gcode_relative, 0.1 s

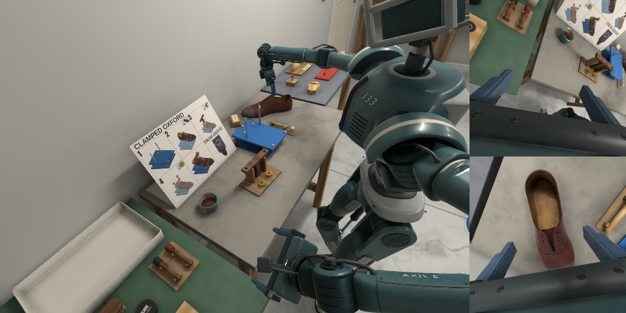R 448 -585 982, -16 -6 -99, -37 93 1, 110. L 332 413 1077, 56 -48 -68, -29 -88 38, 110. Base. Camera 296 684 1634, 23 -71 -66, -97 -23 -9

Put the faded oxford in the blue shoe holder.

T1 G91 G1 X-0.9 Y0.0 Z-15.6
